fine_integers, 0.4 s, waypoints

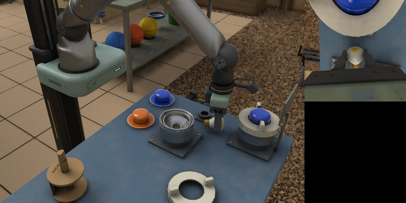R 650 12 38, 5 2 -100, 28 -96 0, 42. Camera 893 -687 606, -48 67 -56, 82 58 -1
64950,1239,3837,-30984,-4451,-802,4242

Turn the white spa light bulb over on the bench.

64680,1674,4512,-26797,-15839,-669,3949
